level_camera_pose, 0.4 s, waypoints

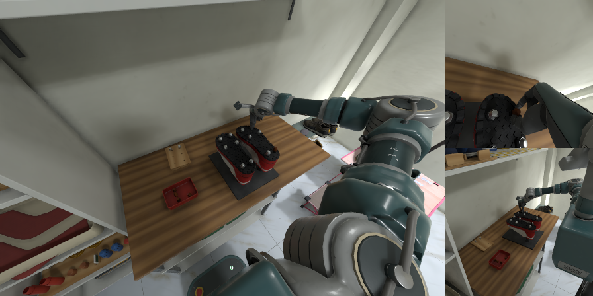R 146 486 567, 1 100 0, 2 0 100, 3, tips 17 34 124, 16 60 125, 7 44 63, -10 41 56, -22 41 51. Base. Head -30 49. Camera 679, 0 76 65, 100 0 0
R536622392501600500502500600003t500500500i500500500m500500500r500500500l500500500 B500500500 E500500

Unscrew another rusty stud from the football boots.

R537622392500600500498500600000t500512497i502489496m500501499r499501499l500501499
